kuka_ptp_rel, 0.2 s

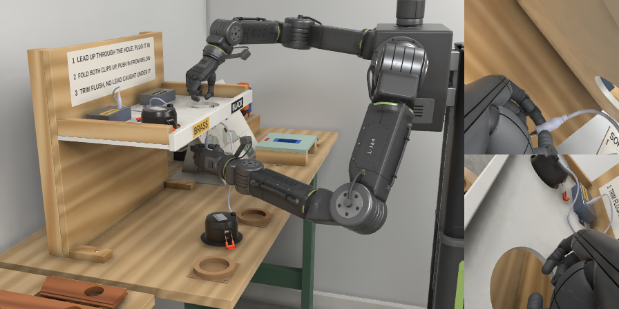R joints 97 23 -90 85 92 -56 -5, 573 27 299, 11 -5 -99, 40 92 0, 13, tips 14 21 91, 14 58 91, 5 36 63, -8 34 56, -18 33 50. L joints 8 30 -28 103 122 -3 -1, 546 85 193, 34 -94 9, -94 -34 -5, 1, tips 15 -28 90, 16 -46 91, 5 -38 53, -9 -36 47, -19 -35 43. Torso joints 843. Base. Camera 106 1460 588, 25 -93 -28, -97 -26 -1

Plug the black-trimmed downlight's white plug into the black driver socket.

R: GRIP(13.6)
L: PTP_REL {A1 1.77, A2 -8.04, A3 0.16, A4 -1.61, A5 -1.45, A6 1.49, A7 -0.46}
L: GRIP(0.4)
